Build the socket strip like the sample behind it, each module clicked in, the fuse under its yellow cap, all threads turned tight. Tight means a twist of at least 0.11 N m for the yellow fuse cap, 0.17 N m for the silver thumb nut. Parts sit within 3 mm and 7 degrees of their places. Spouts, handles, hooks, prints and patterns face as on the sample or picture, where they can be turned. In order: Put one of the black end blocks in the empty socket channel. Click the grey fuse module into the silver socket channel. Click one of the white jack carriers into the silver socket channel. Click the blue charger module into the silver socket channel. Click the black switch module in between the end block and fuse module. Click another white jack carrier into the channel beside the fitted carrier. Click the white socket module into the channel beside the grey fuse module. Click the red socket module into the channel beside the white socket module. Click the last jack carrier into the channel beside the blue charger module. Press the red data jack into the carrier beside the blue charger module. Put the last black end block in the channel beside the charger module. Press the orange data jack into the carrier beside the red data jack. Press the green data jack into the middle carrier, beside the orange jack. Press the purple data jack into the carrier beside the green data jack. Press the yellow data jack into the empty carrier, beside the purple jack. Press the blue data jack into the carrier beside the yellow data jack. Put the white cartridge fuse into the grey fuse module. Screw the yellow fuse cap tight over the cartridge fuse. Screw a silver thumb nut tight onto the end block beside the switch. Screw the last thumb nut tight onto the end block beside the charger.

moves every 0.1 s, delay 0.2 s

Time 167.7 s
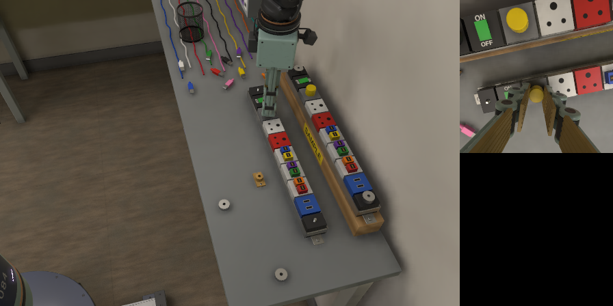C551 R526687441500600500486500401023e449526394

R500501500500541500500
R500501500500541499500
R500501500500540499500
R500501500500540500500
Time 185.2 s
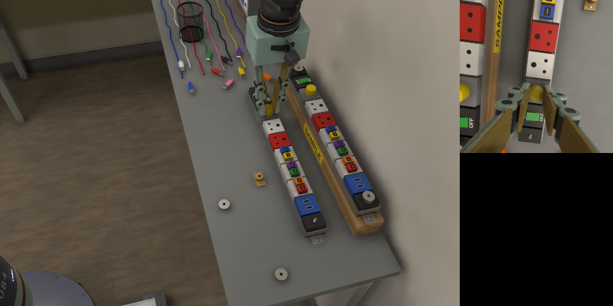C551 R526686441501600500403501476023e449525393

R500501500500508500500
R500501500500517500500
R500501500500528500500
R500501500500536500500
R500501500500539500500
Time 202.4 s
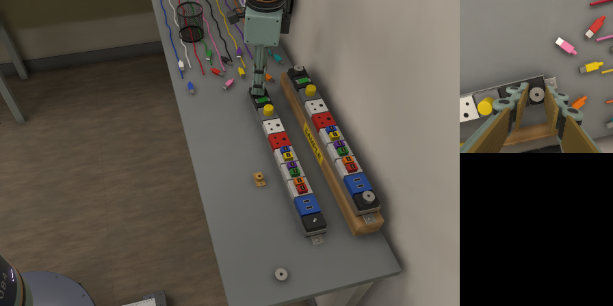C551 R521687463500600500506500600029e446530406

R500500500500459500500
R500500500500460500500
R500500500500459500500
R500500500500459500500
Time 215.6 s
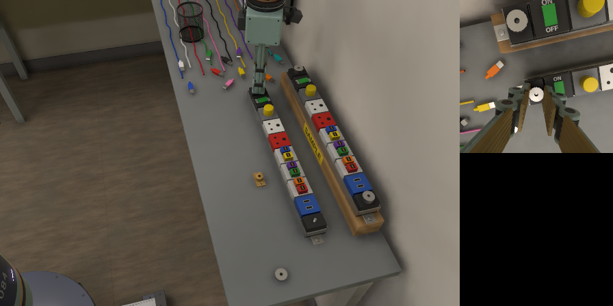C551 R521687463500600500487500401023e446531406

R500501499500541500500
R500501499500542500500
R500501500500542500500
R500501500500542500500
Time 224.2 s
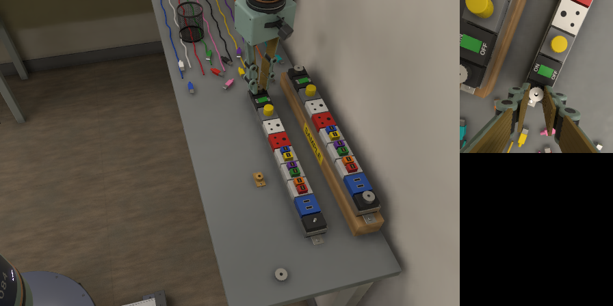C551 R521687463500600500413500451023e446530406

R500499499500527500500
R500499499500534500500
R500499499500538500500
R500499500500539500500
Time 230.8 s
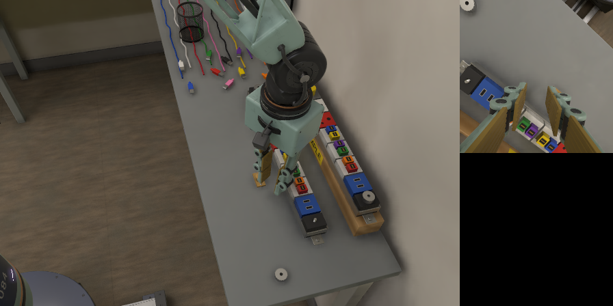C551 R525687380500600501423499564035e449513360

R503505453498466500500
R502506454498466500500
R502505454498466500500
R502505454498466499500
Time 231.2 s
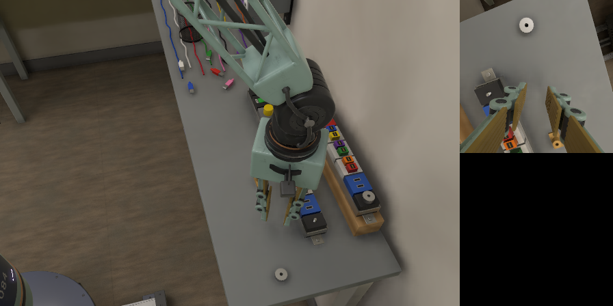C551 R526689361500600501402500518035e452513349

R503505453498465499500
R502505454498466500500
R502504465499474500500
R501502479499485500500
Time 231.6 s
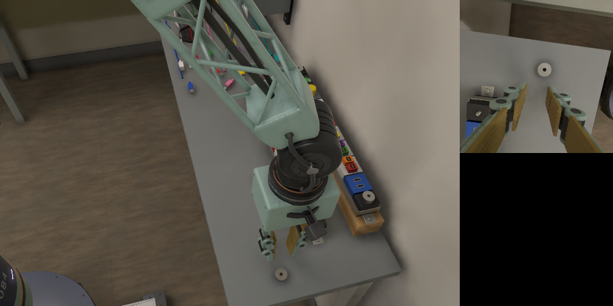C551 R527691342501600501405501469035e453513338

R501500492498494500500
R501501498498498500500
R500500501
hold
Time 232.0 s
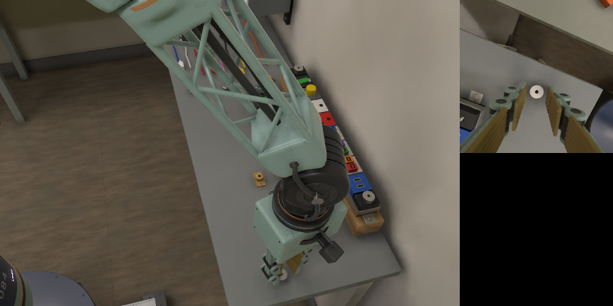C551 R528692334500600501413501451035e455514332

R500500500
R500502500
R499504500
R499507500
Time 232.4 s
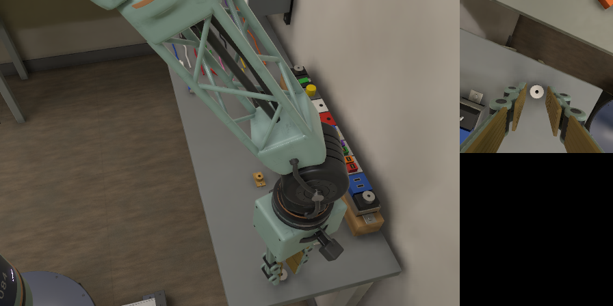C551 R528692334500600500413500450035e455514333

R500511500
R500511500
R500507500
R500502500
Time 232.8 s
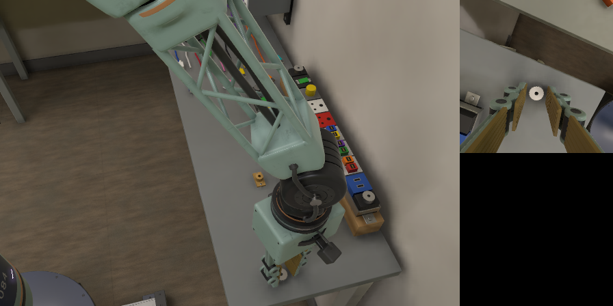C551 R527694334500600500413500451035e456516333

hold
R500500500500500500479
hold
hold
hold
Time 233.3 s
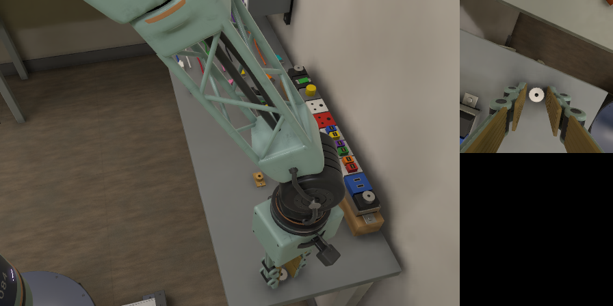C551 R527696334500600500413500451035e457517333

hold
hold
hold
hold
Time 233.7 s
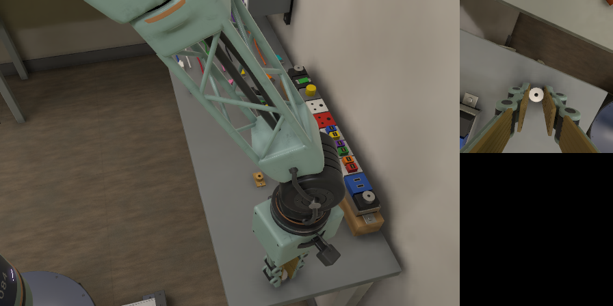C551 R527696334500600500413500451023e457517333

R503497504500496500500
R507493509500491500500
R515484521500480500500
R522477531500469500500
R527475539500462500500
R529479540500461500500
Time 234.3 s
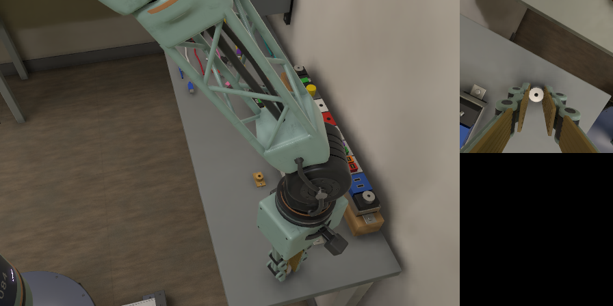C551 R531693338500600500421500439023e457516335

R529488540501461499500
R526495537501464499500
R519501526501474499500
R511502515501485499500
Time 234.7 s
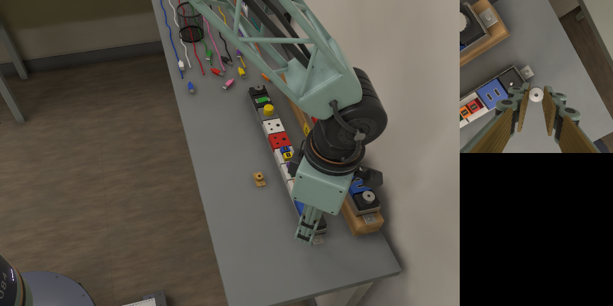C551 R542684354499600499465499406023e458518345

R505501505502493499500
R501501502
hold
hold
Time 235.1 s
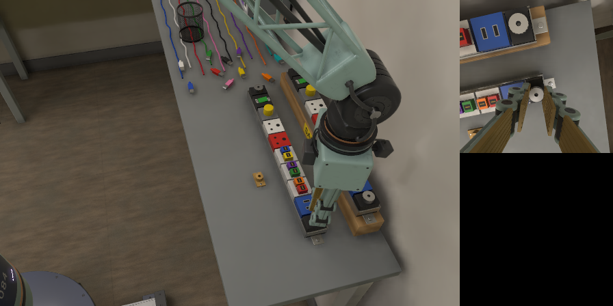C551 R547685362500600499491499400023e461521349

hold
R500500499
R500502499
R499505500
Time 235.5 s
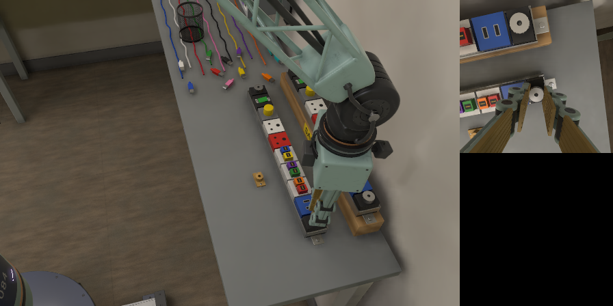C551 R547685362500600500491500400023e461521348

R500507500
R500507500
hold
R500502500
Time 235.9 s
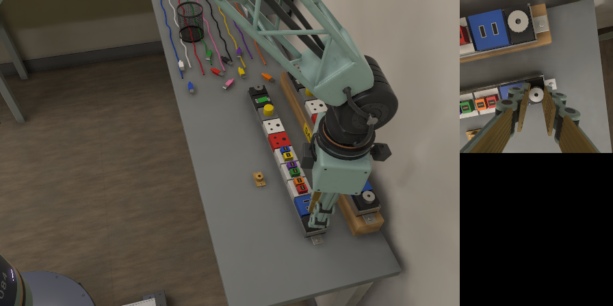C551 R547687361500600500491500400023e461522348

hold
hold
R500502500500508499500
R500502500500517500500
R500502500500528500500
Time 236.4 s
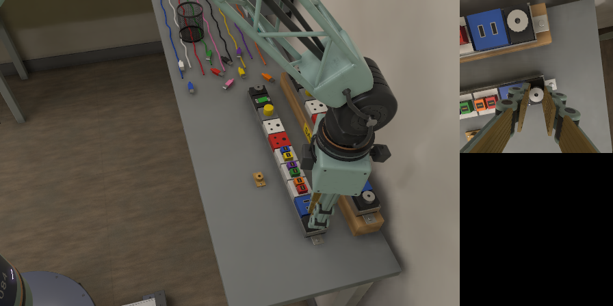C551 R547687361500600500491500400023e462522348

R500502500500536500500
R500502500500541500500
R500502500500542500500
R500502500500542500500
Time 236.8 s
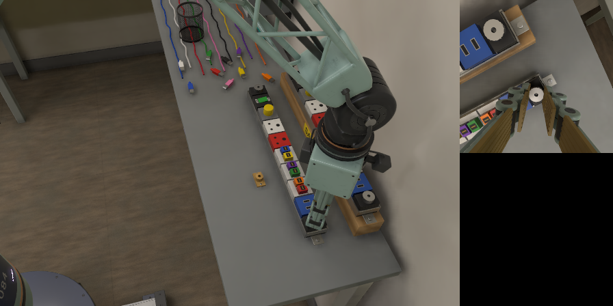C551 R547687361500600500463500407023e462522348

R500502500500541500500
R500502500500541500500
R500502500500541500500
R501502500501542500500
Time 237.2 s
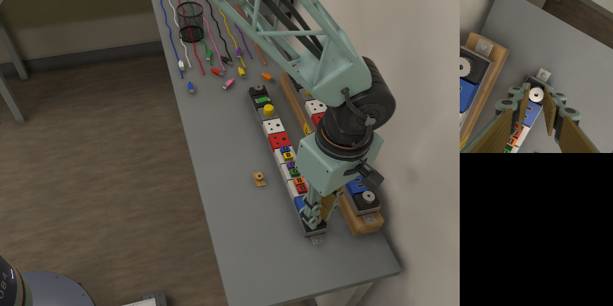C551 R547687361501600500414500450023e462522349

R501502500501542500500
R501502500501542500500
R501502500500542500500
R501502500500541500500
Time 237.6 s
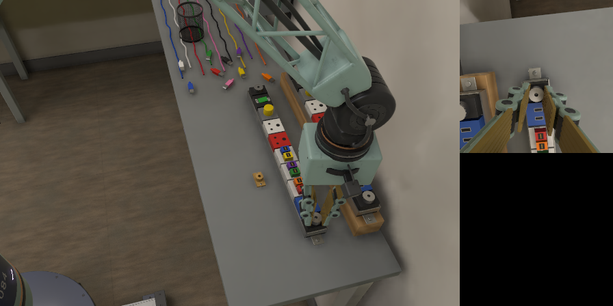C551 R547687361500600500400500506023e462522349

R501502500500541500500
R501502500501542500500
R501502500501542500500
R501502500501542500500
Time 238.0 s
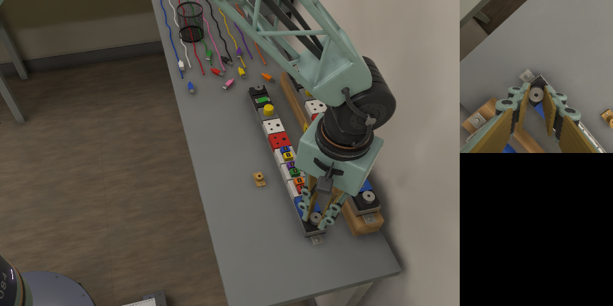C551 R547687361500600500421500561023e462522349

R501502500500541500500
R501502500500541500500
R501502500501542500500
R501502500501542499500
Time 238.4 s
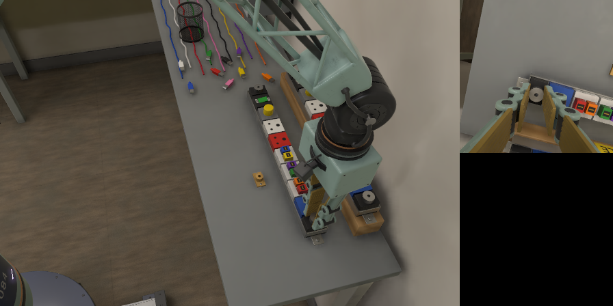C551 R547687361500600500468500595023e462522349

R501502500500541500500
R501502500501541500500
R501501500501542500500
R501501499500542499500
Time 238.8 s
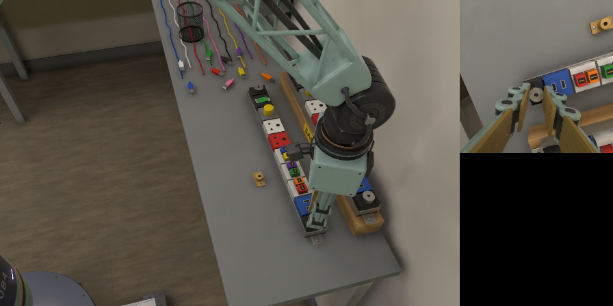C551 R547687361500600500520500598023e462522349

R501501500500541499500
R501501500500541499500
R501501500501542499500
R501501499501542499500
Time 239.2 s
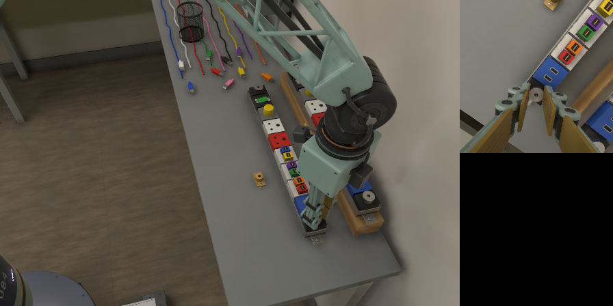C551 R547687362500600500576500565023e462522349

R501501499500542499500
R501501499500541499500
R501501500500541499500
R500501499500542499500
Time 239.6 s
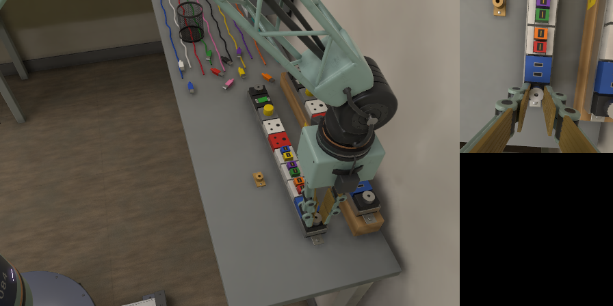C551 R547687362500600500598500519023e462522349

R500501499500542499500
R500501499500541499500
R500501499500540499500
R500501499500533499500
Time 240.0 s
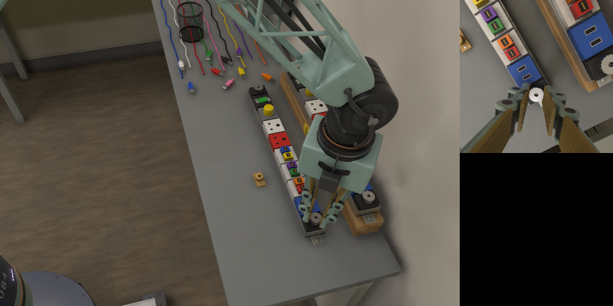C551 R547687362499600500592501460023e462522349

R500501500500522499510
R500501500500504499508
R500501500499488499500
R500501499499473499500
